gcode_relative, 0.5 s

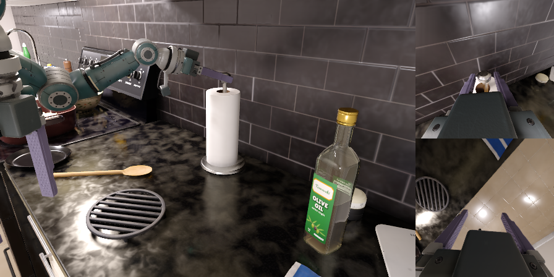R 294 23 230, 0 0 -100, 0 -100 0, 80. L 469 589 280, 80 50 -34, 53 -85 0, 43. Camera 555 -212 436, -15 91 -39, 99 16 0

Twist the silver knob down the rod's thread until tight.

T2 G91 G1 X0.9 Y-0.4 Z1.2 A-0.1 B0.1 C35.2 S43.3
